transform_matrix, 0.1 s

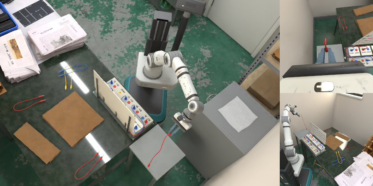R 727 110 388, 45 -44 -77, -70 -72 0, 11. Base. Camera 1343 -179 1888, -50 4 -87, -9 99 10
matrix: 0.554 -0.699 0.452 0.727 -0.540 -0.715 -0.443 0.110 0.633 0.002 -0.774 0.388; gripper: 0.011
base: 0.000 0.000 0.000

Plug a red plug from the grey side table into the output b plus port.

matrix: 0.520 -0.699 0.491 0.748 -0.505 -0.715 -0.483 0.109 0.689 0.003 -0.725 0.390; gripper: 0.000
